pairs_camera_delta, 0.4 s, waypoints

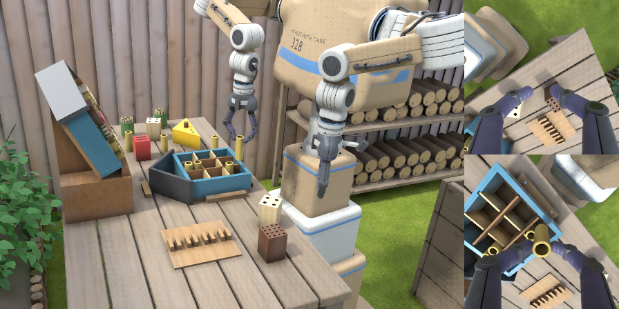R 25 -52 1352, -5 90 44, 91 22 -35, 20, tips 0 -18 145, 0 18 146. L 213 80 1054, -5 90 44, -17 42 -89, 22, tips 0 20 146, 0 -19 147. Base. Camera 715, 4 -90 -44

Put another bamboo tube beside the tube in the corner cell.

R: position x=-4 y=+28 z=+13 rotation rx=-0.6 ry=-0.2 rz=-0.5 grip=-15 thumb thumb_x=+0 thumb_y=+10 thumb_z=-3 index index_x=+0 index_y=-14 index_z=-5 | L: position x=+0 y=+0 z=+0 thumb thumb_x=+0 thumb_y=+0 thumb_z=+0 index index_x=+0 index_y=+0 index_z=+0 | base forward=+0 left=+0 turn_left=+0.0
